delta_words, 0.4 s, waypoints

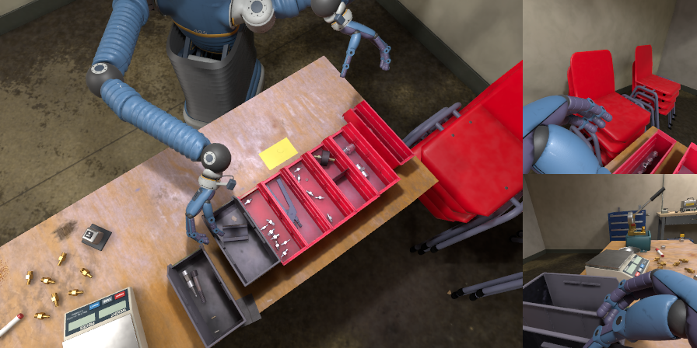R -149 989 159, 31 65 -69, -88 -9 -48, 33, tips 15 17 145, 23 66 142, 6 64 142, -10 65 137. L 317 860 652, 16 67 -73, -98 2 -21, 116, tips 15 27 139, 23 -111 142, 6 -111 142, -11 -112 137. Camera 1138, 0 94 34, 100 0 0

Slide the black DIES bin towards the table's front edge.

R right 8 down 39 near 11 ccw 1 close 14t500507500i500493500m500490500r500492500 L left 1 tipaway 0
